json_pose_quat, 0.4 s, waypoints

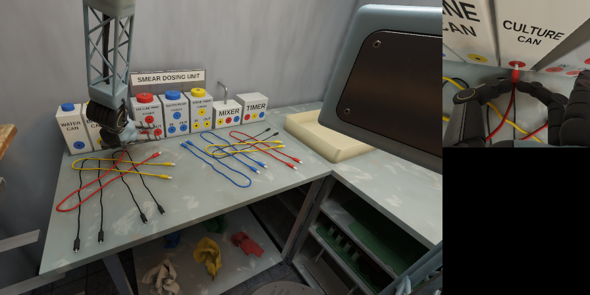R 883 186 848, 58 -25 -77, -22 -96 14, 6, tips 0 -18 161, 30 122 159, 0 11 162, -30 126 155. Camera 119 391 1332, 59 -58 -56, -67 -74 7
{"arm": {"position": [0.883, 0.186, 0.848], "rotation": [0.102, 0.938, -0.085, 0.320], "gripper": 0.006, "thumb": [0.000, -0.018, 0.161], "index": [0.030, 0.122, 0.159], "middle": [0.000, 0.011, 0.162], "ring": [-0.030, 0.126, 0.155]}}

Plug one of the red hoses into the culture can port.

{"arm": {"position": [0.889, 0.181, 0.848], "gripper": 0.000, "thumb": [0.000, -0.002, 0.151], "index": [0.030, 0.126, 0.156], "middle": [0.000, -0.012, 0.147]}}
